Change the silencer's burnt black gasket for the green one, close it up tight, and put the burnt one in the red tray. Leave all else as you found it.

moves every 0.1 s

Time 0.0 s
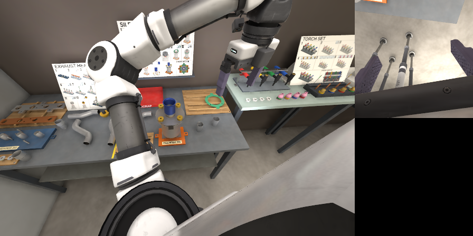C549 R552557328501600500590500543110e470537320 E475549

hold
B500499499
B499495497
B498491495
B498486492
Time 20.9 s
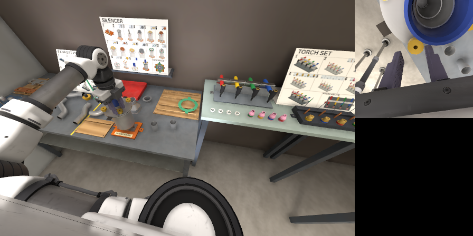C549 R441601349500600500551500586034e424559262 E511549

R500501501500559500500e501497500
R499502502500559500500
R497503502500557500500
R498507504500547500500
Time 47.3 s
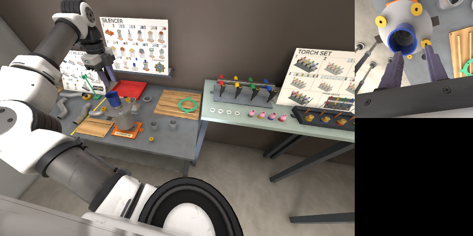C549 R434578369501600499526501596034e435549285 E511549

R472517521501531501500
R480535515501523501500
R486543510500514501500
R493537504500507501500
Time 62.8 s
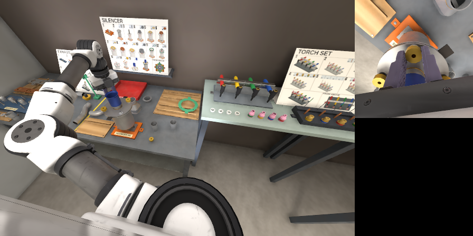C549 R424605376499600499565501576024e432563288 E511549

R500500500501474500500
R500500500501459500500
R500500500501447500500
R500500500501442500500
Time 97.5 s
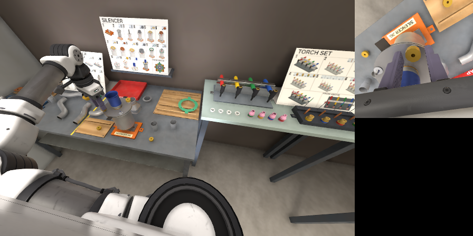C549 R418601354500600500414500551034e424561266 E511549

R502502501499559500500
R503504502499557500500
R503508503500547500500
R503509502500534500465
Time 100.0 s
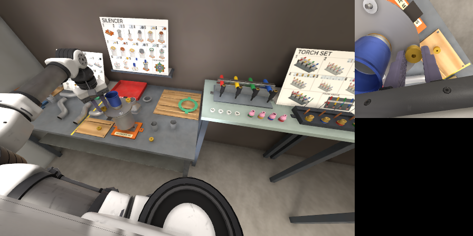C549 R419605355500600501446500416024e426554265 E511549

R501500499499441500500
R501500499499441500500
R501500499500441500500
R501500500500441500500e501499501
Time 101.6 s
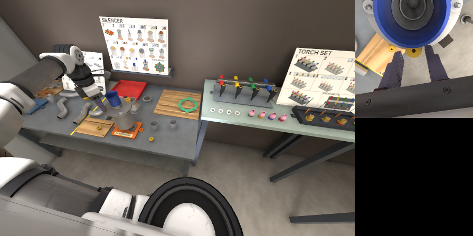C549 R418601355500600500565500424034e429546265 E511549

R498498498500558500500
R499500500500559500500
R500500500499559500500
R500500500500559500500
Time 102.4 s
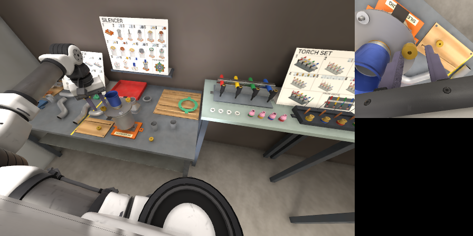C549 R418601354500600500415500448034e426555265 E511549

R500500500499560500500
R500500500499559500500
R501500501500559499500
R500500500500559499500
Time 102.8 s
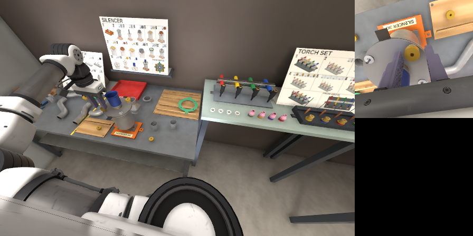C549 R418601354500600500405500531034e425558265 E511549

R499500500500559500500
R500500500500559500500
R502502501500559500500e500500501
R503504502499557500500
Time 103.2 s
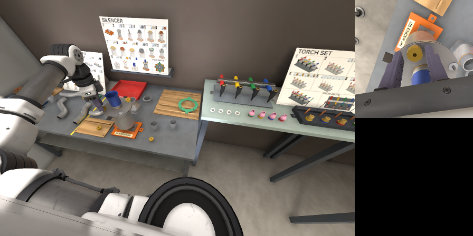C549 R418601355500600500462500592034e425560266 E511549

R503507502499547500500
R503510502500534500465
R502507501500519500500
hold
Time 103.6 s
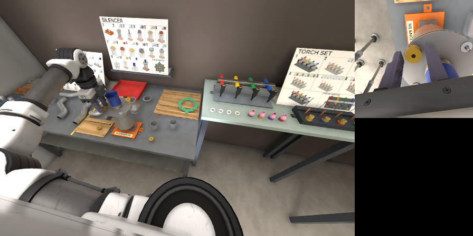C549 R419604355500600500504500600034e424562266 E511549

hold
hold
hold
hold
hold
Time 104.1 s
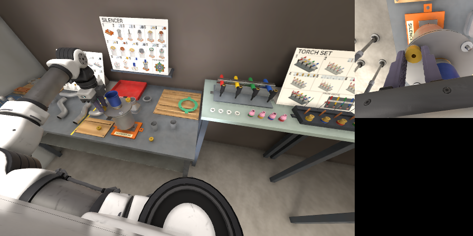C549 R419604355500600500504500600024e424562266 E511549

R500500500500488500500
R500500500500474500500
R500500500500459500500e501493498
R500500500501448500500
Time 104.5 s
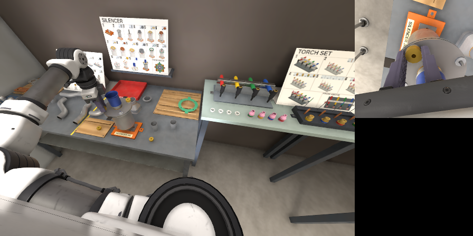C549 R419605355500600500460500592024e424561266 E511549

R500500500501442500500
R500500500500441500500
R500500500500441501500
R500500500500441501500
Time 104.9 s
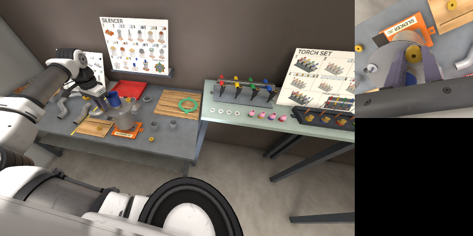C549 R419605355500600500404500530024e425558266 E511549

R500500499500441501500
R500500499500440501500
R500500499500440501500
R501500499500441500500
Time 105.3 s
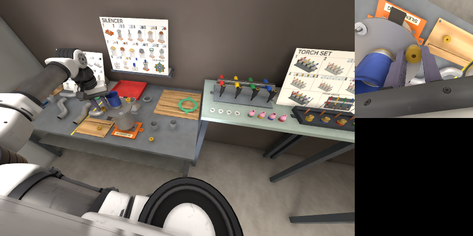C549 R419604355500600500416500446024e426554265 E511549

R501500499500441500500
R501500499500441500500
R501500499500441500500
R501500499500441500500e501497501
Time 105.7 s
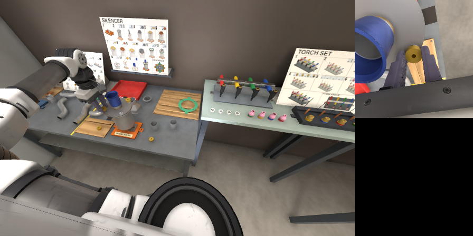C549 R419604355500600500486500401024e428549265 E511549

R501500500500441500500
R501500500500441500500e502496501
R501500500500441500500e499503501
R501500500500443500500
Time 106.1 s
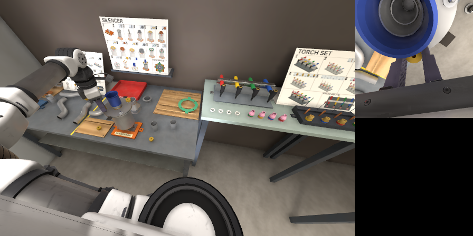C549 R419604355500600500558500419024e428549265 E511549

R501500500500453500500
R501500500500465500511e501497501
R501500500500481500500
hold
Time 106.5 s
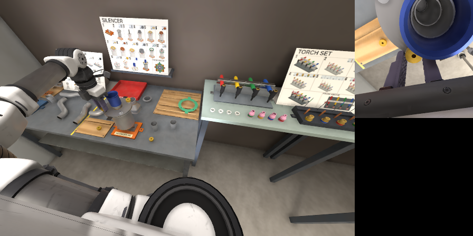C549 R419604355500600500591500460024e428548265 E511549

hold
hold
hold
R499499500500502500500
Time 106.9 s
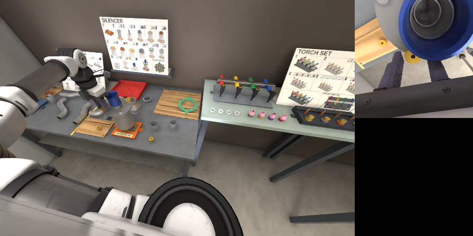C549 R419604355500600500591500459035e428548265 E511549

R498495500500512500500
R497491499500525500500
R497492498500540500500
R497495497500552500500
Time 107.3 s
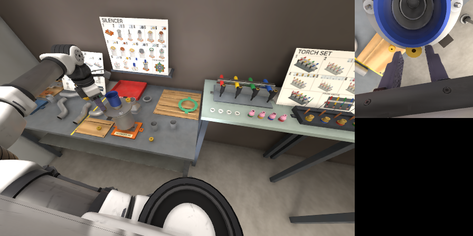C549 R418601355500600500565500424035e428549265 E511549

R498497498500558500500
R499499500500559500500
R500500500500559500500
R500500500500559500500
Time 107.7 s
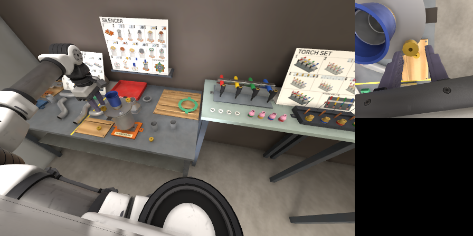C549 R418601354500600500495500400035e426553264 E511549

R500500500499560500500
R500500501499560500500
R501500501500559500500
R500500500500559500500
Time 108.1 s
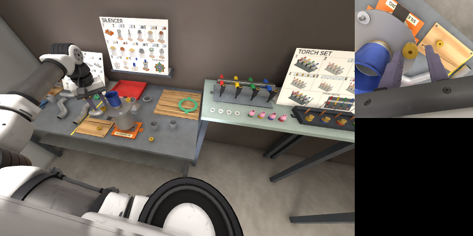C549 R418601354500600500421500439035e425556265 E511549

R500500499500559499500
R500501500500559499500
R499500500500559500500
R500500500500559500500
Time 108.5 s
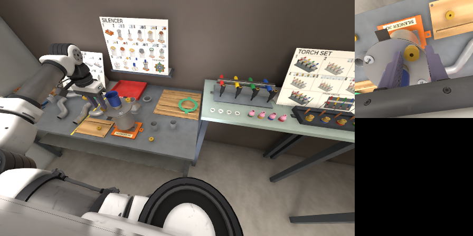C549 R418601354500600500405500531035e425559266 E511549

R500500500500559500500
R500500500500559500500e501495500
R502502501499559500500
R503504502499557500500
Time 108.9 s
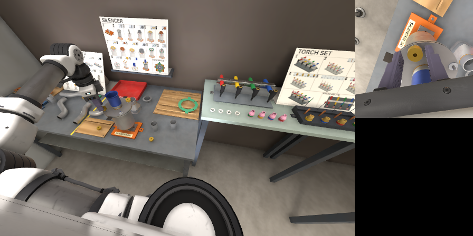C549 R418601355500600500462500592035e425559266 E511549

R504508503500548499500
R503509502500535500465
R502506501500518500500
R501502501500506500500
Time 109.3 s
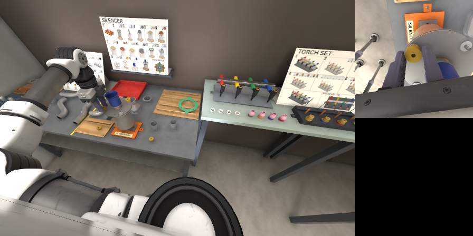C549 R419604355500600500503500600027e424562266 E511549

hold
hold
hold
R500500500500488500500
R500500500500474500500
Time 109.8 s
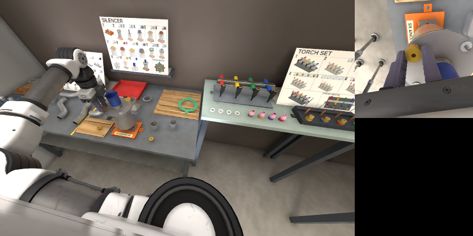C549 R419604355500600500502500600024e424562266 E511549

R500500500500458500500
R500500500500447500500
R500500500500442500500
R500500500500441501500
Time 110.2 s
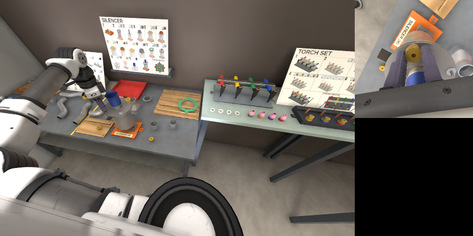C549 R419604355500600500433500574024e425560266 E511549

R500500500500441501500
R500500500500441500500
R500500499501441500500
R500500499500441501500
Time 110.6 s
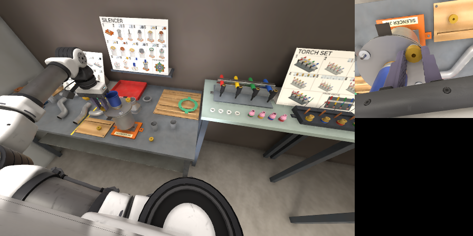C549 R419604355500600500400500498024e425556266 E511549

R500501499500440501500
R501501499500440500500
R501501499500441500500
R501501499499441500500
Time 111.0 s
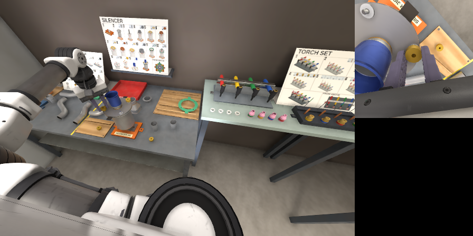C549 R419604355500600501437500422024e427552265 E511549

R501501499499441500500
R501501499499441500500
R501501499500441500500e501496500
R501501500500441500500e499502500
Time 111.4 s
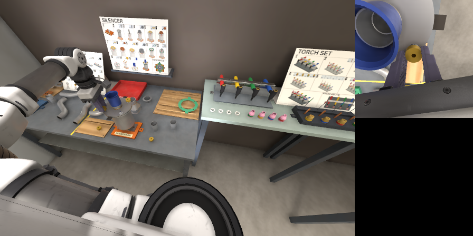C549 R419604355500600501519501402024e428549265 E511549

R501501500499441500500
R501501500500443500500
R501501500500453500500
R501501500500465500511e502496501
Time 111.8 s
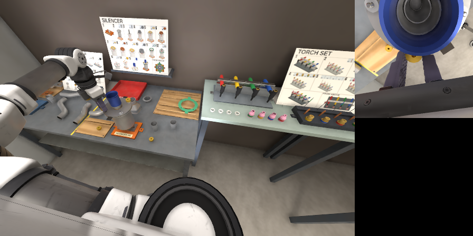C549 R419604355500600500583500445024e429546265 E511549

R501501500500481500500
hold
hold
hold
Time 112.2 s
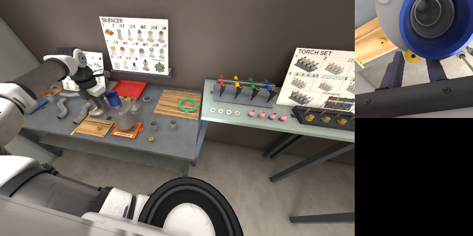C549 R419604355500600500591500459035e429545265 E511549

hold
R499499500500502500500
R498495499500512500500
R498491499500525500500
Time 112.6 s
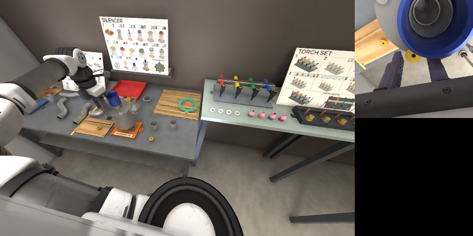C549 R419603355500600500588500453035e429546265 E511549

R497491498500540500500
R496494498500552500500
R497497498499558500500
R499500500499559500500
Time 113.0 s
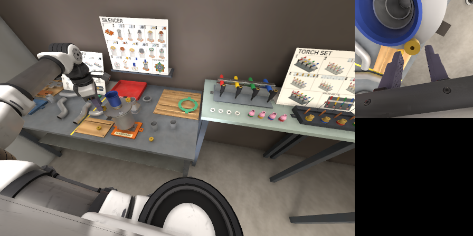C549 R418600354500600500538500407035e428549264 E511549

R501500501500559500500
R501500500500559499500
R500500499500560500500
R500500500500560500500
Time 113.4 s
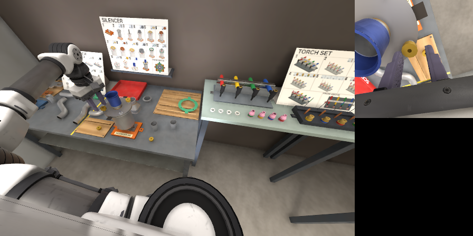C549 R418600354500600500464500407035e426553265 E511549

R500500500500559500500
R500500501500559499500
R500501500499559500500
R500500500500559500500
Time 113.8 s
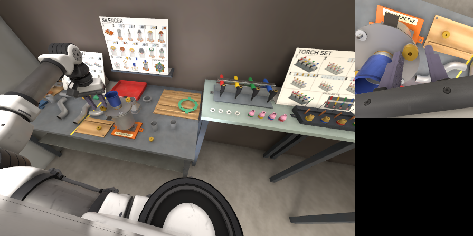C549 R418600354500600500402500478035e425557265 E511549

R501500500500559500500
R500500500500559500500
R500500501499559500500
R500500501499559499500
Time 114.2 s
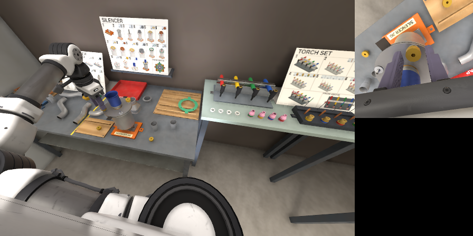C549 R418600354500600500420500560035e425560266 E511549

R501502501500559499500e500498501
R503504501500557500500
R503507501500547500500
R503510502500535500465
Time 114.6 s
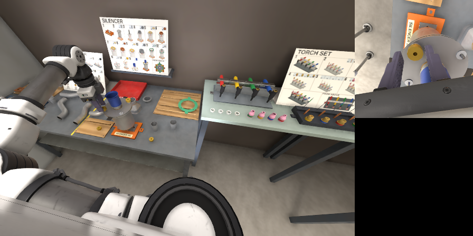C549 R419602355500600500480500598035e424561266 E511549

R502507502500519500500
hold
R500500500
hold
R500500500500500500500
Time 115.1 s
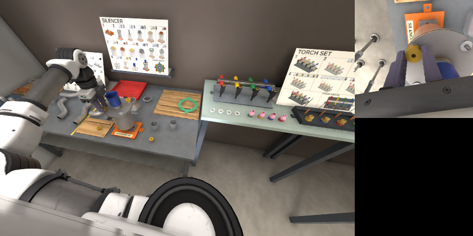C549 R419604355500600500504500600024e424562266 E511549

hold
hold
R500500500500485500500
R500500500500468500500
R500500500500453500500
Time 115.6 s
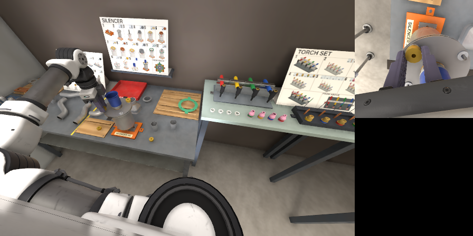C549 R419604355500600500473500596024e424562266 E511549

R500500500500444500500
R500500500500440500500
R500500500500439500500
R500500499500439501500
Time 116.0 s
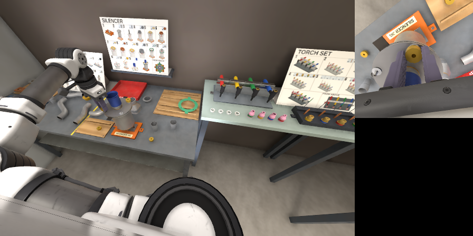C549 R419604355500600500414500551024e425559266 E511549

R500500499500439501500
R500500499500438500500
R500500499500438500500
R500500499500439501500
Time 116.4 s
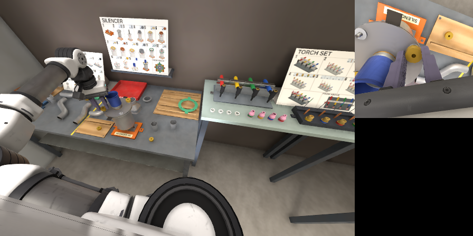C549 R419604355500600500411500455024e426555265 E511549

R500500499500439501500
R501500499500439500500
R501500499499439500500
R501500499499439500500
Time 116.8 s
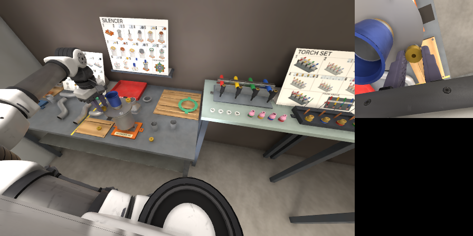C549 R419604355500600500479500402024e427550265 E511549

R501500499500438500500e501498500
R501500499499438500500
R501500500499439500500e499504501
R501500500500439501500
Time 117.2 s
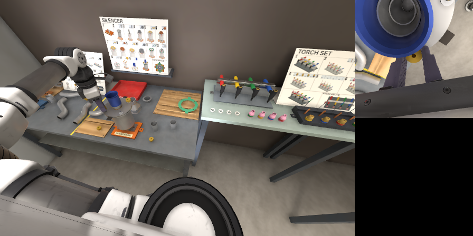C549 R419604355500600500564500423024e428549265 E511549

R500500500500441500500e501497501
R500500500500451500500
R500499500500464500500
R500498500500481500500
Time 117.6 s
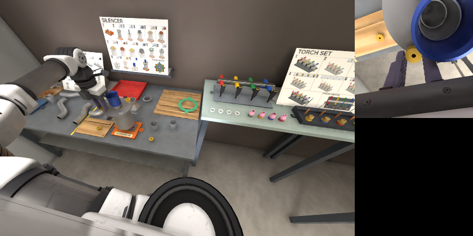C549 R419604355500600500596500473024e429547265 E511549

R500497500
R500498500500499500500
hold
hold
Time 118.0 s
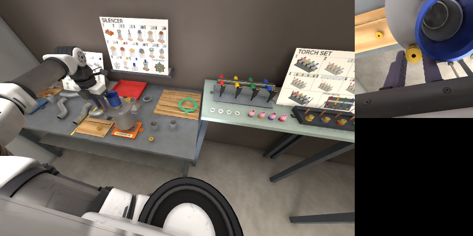C549 R419603355500600500598500479024e429546265 E511549

R500486500e501498501
R500471500e500500502
R502457500500503500500e501499504
R506452500500507500500e503497506
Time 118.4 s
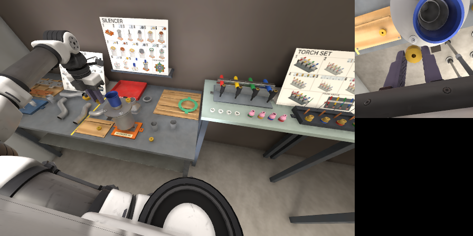C549 R420590355500600500597500476024e429546266 E511549

R512455499500515500500e503496506
R519464498500524500500e502497505
R528482497499534500500e500501502
R536500496499542500500
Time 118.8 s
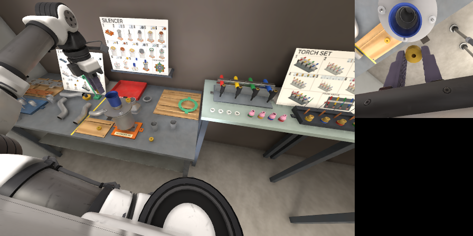C549 R429578354500600500580500439024e430545267 E511549

R541516496500548500500
R543526495500552499500
R543532495499553499500
R544533495500553499500e495515501
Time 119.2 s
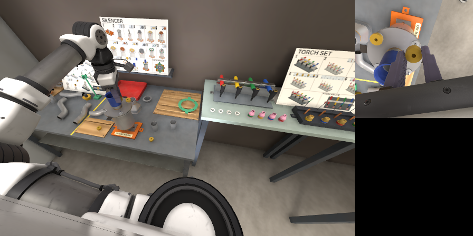C549 R447589352500600500516500401024e427552267 E511549

R544533495500553499500e497511502
R543532495500553499500
R543533495500553499500
R544533495500553500500
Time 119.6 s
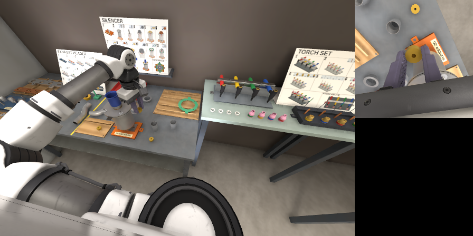C549 R466603350500600500442500419024e426559269 E511549

R544533495500553500500
R542533495500551499500
R536538496500544499500
R529544496500536500500
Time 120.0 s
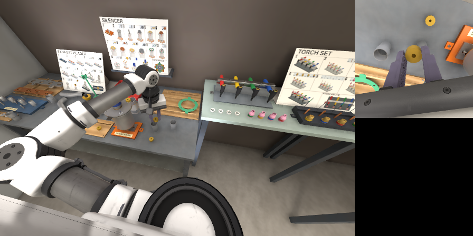C549 R481616348500600500405500469024e426569277 E511549

R519549498500524500500e501529510
R510551499500513500500e500530505
R504552499500505499500
R502549499
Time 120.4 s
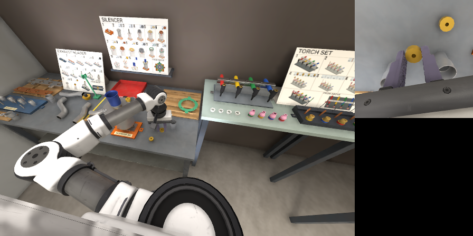C549 R486640347500600500400500493024e426580280 E511549

R500538499
R500525500
R500516500
R500511500
